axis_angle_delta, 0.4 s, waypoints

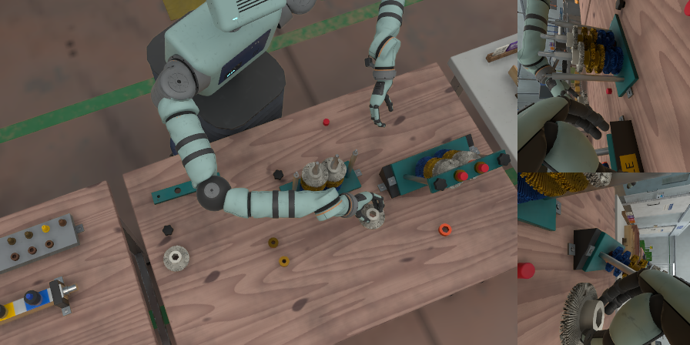R 694 -45 103, 58 10 -81, -9 99 6, 31, tips 14 23 104, 17 66 105, 3 67 105. L 517 214 113, 58 8 -81, -22 97 -7, 51, tips 13 -8 105, 18 -72 105, 3 -71 105. Base. Camera 832 -582 1525, -29 26 -92, 69 72 -1

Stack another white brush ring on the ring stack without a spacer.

right position: -8.9 0.8 13.6; rotation: 0.01 0.01 -1.00 25.5; gripper: 1.6; thumb: 0.1 1.0 -0.3; index: 0.0 -0.9 -0.1; middle: 0.0 0.0 0.0
left position: 0.0 0.0 0.0; rotation: -0.53 -0.73 0.43 0.1; gripper: 5.1; thumb: 0.0 -0.1 0.0; index: 0.0 0.0 0.0; middle: 0.0 -0.1 0.0
base: 0.0 0.0 0.0
